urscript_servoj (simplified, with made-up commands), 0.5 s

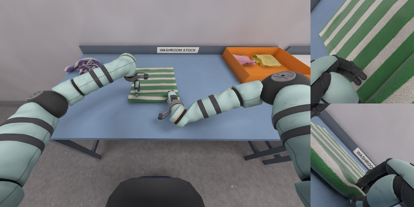R joints 96 44 -108 114 32 -96 151, 573 -80 821, 53 2 -85, 85 3 53, 8, tips 13 29 105, 18 50 106, 4 50 105. L joints 80 39 -57 79 92 -102 87, 609 104 837, -33 -1 -95, -94 -3 33, 46, tips 12 -10 105, 18 -68 105, 3 -69 105. Torso joints 171. Base. Head 0 40. Camera 192 0 1278, 60 0 -80, 0 -100 0
right: servoj([1.6715, 0.7733, -1.8832, 1.9912, 0.5632, -1.6806, 2.6395])
right: rq_move(229)
right: set_thumb([0.013, 0.029, 0.105])
right: set_index([0.018, 0.050, 0.106])
right: set_middle([0.004, 0.050, 0.105])
left: servoj([1.4020, 0.6743, -1.0000, 1.3799, 1.5998, -1.7782, 1.5181])
left: rq_move(110)
left: set_thumb([0.012, -0.010, 0.105])
left: set_index([0.018, -0.068, 0.105])
left: set_middle([0.003, -0.069, 0.105])
set_torso([0.171])
set_base([0.000, 0.000, 0.0000])
set_head([-0.0003, 0.7002])

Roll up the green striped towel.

right: servoj([1.6714, 0.7724, -1.8837, 1.9889, 0.5630, -1.6787, 2.6388])
right: rq_move(240)
right: set_thumb([0.012, 0.031, 0.104])
right: set_index([0.018, 0.049, 0.106])
right: set_middle([0.004, 0.048, 0.104])
left: servoj([1.3468, 0.7662, -1.0137, 1.6624, 1.3324, -1.7157, 1.6866])
left: rq_move(109)
left: set_thumb([0.013, -0.010, 0.104])
